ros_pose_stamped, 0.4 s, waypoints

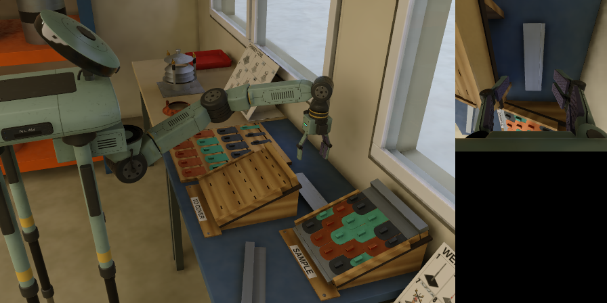R 848 -136 155, -5 0 -100, 100 -6 -5, 81. Base. Camera 117 -1282 942, 29 81 -50, 94 -34 0
pose: {position: {x: 0.8478, y: -0.1358, z: 0.1548}, orientation: {x: -0.729, y: -0.684, z: 0.018, w: 0.019}}
gripper: {position: 0.0810}
base: {forward: 0.0000, left: 0.0000, turn_left: 0.000}

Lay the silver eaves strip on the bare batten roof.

pose: {position: {x: 0.8495, y: -0.1378, z: 0.0073}, orientation: {x: -0.730, y: -0.683, z: 0.016, w: 0.016}}
base: {forward: 0.0000, left: -0.0002, turn_left: -0.001}
